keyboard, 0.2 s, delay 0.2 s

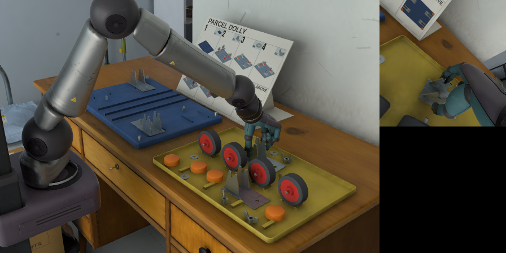R 189 621 1123, 0 100 0, 72 0 69, 50, tips 15 14 124, 24 79 125, 7 79 125, -10 40 66, -22 40 59. Base. Camera 661, 0 44 90, 100 0 0

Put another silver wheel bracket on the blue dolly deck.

> x17 thumb 0 12 0 index 0 -11 0 middle 0 -12 0
